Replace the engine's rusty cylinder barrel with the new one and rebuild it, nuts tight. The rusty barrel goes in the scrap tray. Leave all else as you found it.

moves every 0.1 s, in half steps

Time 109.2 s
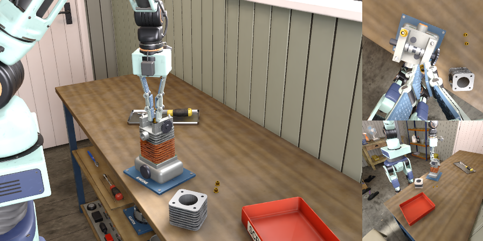C524 R477614514500600499599500488009e459489448

R501498499501396499500
R500498500501396499500e532522473
R501498499500396500500
R501498499500396500500
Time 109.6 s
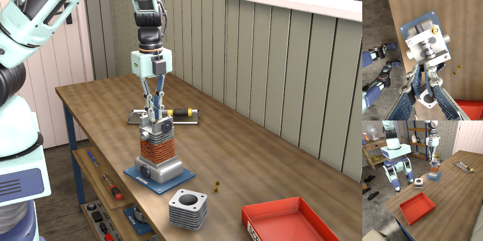C524 R477614514500600500579500561009e466494443

R501498499500396500500
R501498499501398501500e532534473
R501498499501396501500
R501498499501396499500
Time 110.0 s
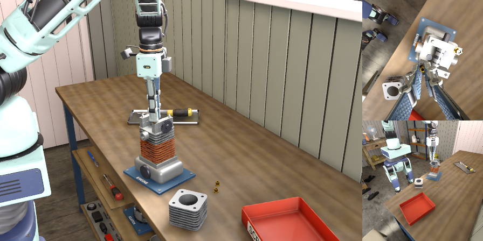C524 R477614514500600500513500599009e473501438

R501498499501404499510e527534478
R501498499500440500508
R500498500500480500500
hold
